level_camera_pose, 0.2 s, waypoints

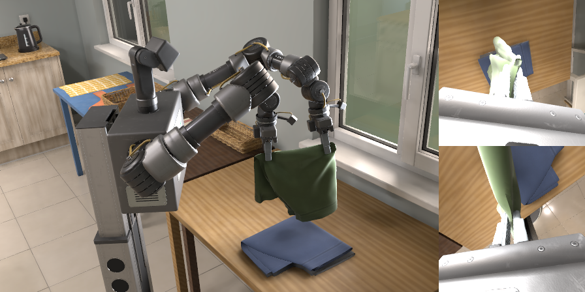R 109 737 1450, 0 100 0, 7 0 -100, 8. L 310 735 1465, 17 97 -16, 7 -18 -98, 9. Base. Camera 1836, -3 43 90, 100 8 0
R527684612500600500507500400008 L578684616517597484507482402009 B500500500

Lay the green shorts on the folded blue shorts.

R527684611500600501507501400006 L578684616516597484507482402005 B499500500
